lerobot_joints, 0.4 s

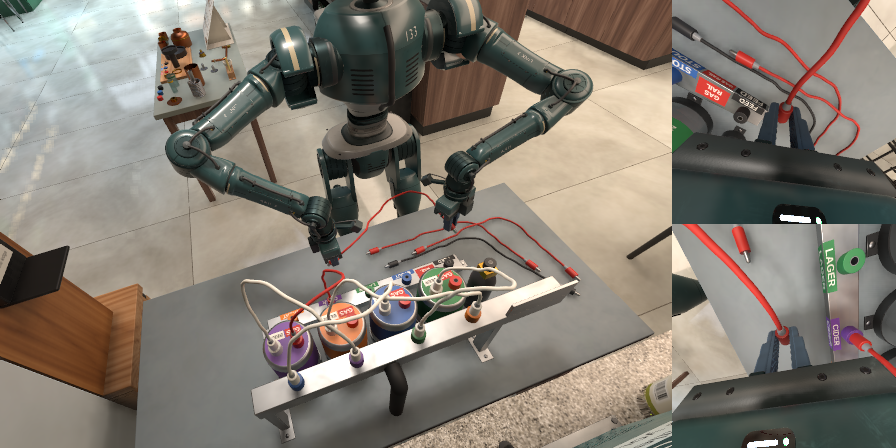R joints 77 60 -114 116 70 -58 -28, 341 -245 89, -2 9 -100, 100 -1 -2, 16. L joints 71 33 -104 112 63 -74 -72, 358 103 100, 4 1 -100, -40 92 0, 16. Torso joints 477. Base. Camera 869 -318 868, -63 11 -76, 30 95 -10
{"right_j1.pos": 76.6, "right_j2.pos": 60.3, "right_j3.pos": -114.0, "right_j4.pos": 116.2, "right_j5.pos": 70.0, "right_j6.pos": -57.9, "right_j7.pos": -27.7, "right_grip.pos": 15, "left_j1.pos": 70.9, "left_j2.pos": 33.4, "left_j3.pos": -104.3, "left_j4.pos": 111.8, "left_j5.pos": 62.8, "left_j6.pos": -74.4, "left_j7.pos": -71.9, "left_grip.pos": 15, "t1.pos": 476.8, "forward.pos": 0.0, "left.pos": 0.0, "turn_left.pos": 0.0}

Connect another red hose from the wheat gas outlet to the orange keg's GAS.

{"right_j1.pos": 70.3, "right_j2.pos": 73.1, "right_j3.pos": -107.1, "right_j4.pos": 102.5, "right_j5.pos": 105.9, "right_j6.pos": -39.9, "right_j7.pos": -63.7, "right_grip.pos": 0, "left_j1.pos": 68.4, "left_j2.pos": 21.9, "left_j3.pos": -93.6, "left_j4.pos": 99.2, "left_j5.pos": 77.9, "left_j6.pos": -74.3, "left_j7.pos": -53.4, "left_grip.pos": 0, "t1.pos": 476.2, "forward.pos": 0.0, "left.pos": 0.0, "turn_left.pos": 0.0}
